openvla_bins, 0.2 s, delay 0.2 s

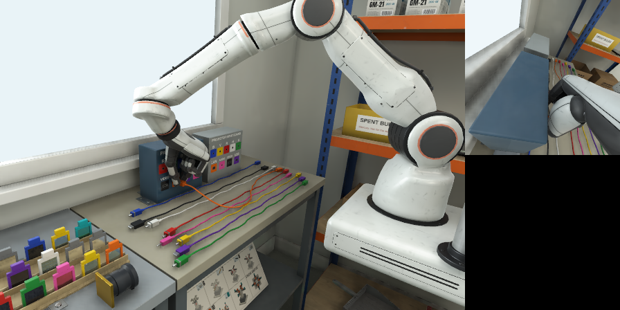R -161 74 944, -24 86 46, 78 -12 62, 0, tips 15 53 175, 25 82 179, 9 64 89, -15 61 79, -31 59 72. Base. Camera 427, 6 -95 -30

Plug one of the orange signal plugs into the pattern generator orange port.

127 128 128 128 128 128 1 124 118 130 128 138 131 128 128 128 128 128 128 128 128 128 128 128 128
